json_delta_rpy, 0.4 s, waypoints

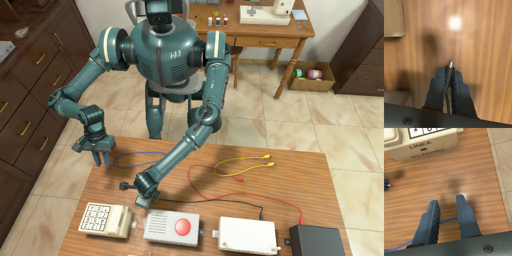R 497 -183 147, 42 0 -91, 0 -100 0, 24. L 577 -10 19, -4 -15 -99, -97 24 0, 11. Base. Camera 794 207 888, -55 -8 -83, -10 99 -2

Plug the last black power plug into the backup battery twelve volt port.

{"right": {"position": {"x": -0.2, "y": 0.0, "z": 0.3}}, "left": {"position": {"x": -7.8, "y": 39.6, "z": 39.4}, "rotation": {"roll": -1.5, "pitch": 0.4, "yaw": 8.5}, "grip": 0.00}, "base": {"forward": 0.0, "left": 0.1, "turn_left": 0.0}}
